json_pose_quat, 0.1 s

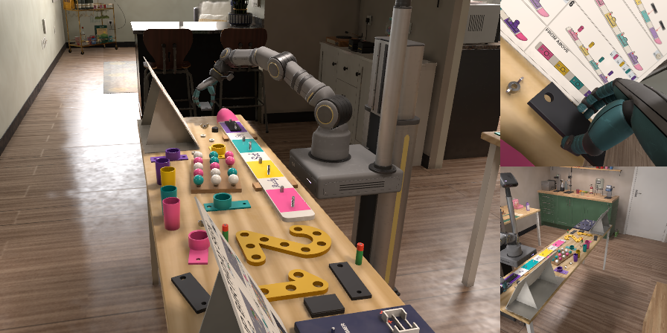R 423 -471 75, 0 0 -100, 100 -4 0, 37, tips 13 12 104, 17 62 105, 3 62 105. Base. Camera 757 1522 589, -24 -90 -36, -97 25 2
{"arm": {"position": [0.423, -0.471, 0.075], "rotation": [0.002, 0.722, 0.692, 0.000], "gripper": 0.037, "thumb": [0.013, 0.012, 0.104], "index": [0.017, 0.062, 0.105], "middle": [0.003, 0.062, 0.105]}, "base": [0.000, 0.000, 0.000]}

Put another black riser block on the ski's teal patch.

{"arm": {"position": [0.423, -0.471, 0.079], "rotation": [0.001, 0.722, 0.692, 0.000], "gripper": 0.023, "thumb": [0.014, 0.028, 0.102], "index": [0.017, 0.051, 0.103], "middle": [0.003, 0.056, 0.104]}}
